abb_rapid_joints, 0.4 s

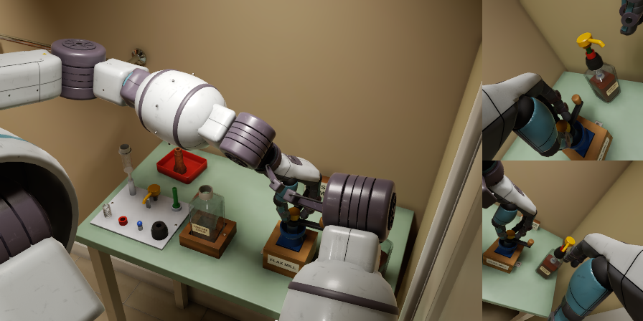R joints 4 48 29 131 53 -91 14, 484 -480 254, 0 0 -100, 100 0 0, 119, tips 21 -14 152, 30 130 154, 6 130 155. L joints 89 4 -92 96 40 -77 73, 601 -298 167, 0 1 -100, -91 41 1, 20, tips 21 -35 153, 35 -74 154, 8 -77 154. Torso joints 540. Camera -101 -635 918, 65 44 -62, 57 -82 0
T_ROB_R: MoveAbsJ [4.4,48.2,28.8,130.7,53.3,-90.9,14.1], vmax, fine, tool0;
T_ROB_R: g_MoveTo 119.0;
T_ROB_R: Set_thumb [21.3,-13.5,151.9];
T_ROB_R: Set_index [30.0,129.6,153.6];
T_ROB_R: Set_middle [5.7,130.2,154.5];
T_ROB_L: MoveAbsJ [88.8,3.9,-92.3,96.4,40.1,-76.8,73.5], vmax, fine, tool0;
T_ROB_L: g_MoveTo 20.2;
T_ROB_L: Set_thumb [20.7,-34.7,152.9];
T_ROB_L: Set_index [34.8,-73.6,154.2];
T_ROB_L: Set_middle [8.3,-77.1,154.4];
Set_torso [540.2];

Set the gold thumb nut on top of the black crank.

T_ROB_R: MoveAbsJ [4.5,48.3,28.9,130.8,53.4,-91.0,14.2], vmax, fine, tool0;
T_ROB_L: MoveAbsJ [93.0,9.0,-95.2,93.6,61.6,-50.9,30.6], vmax, fine, tool0;
T_ROB_L: g_MoveTo 18.1;
T_ROB_L: Set_thumb [20.7,-35.2,152.8];
T_ROB_L: Set_index [34.7,-72.7,153.9];
T_ROB_L: Set_middle [8.1,-75.0,153.8];
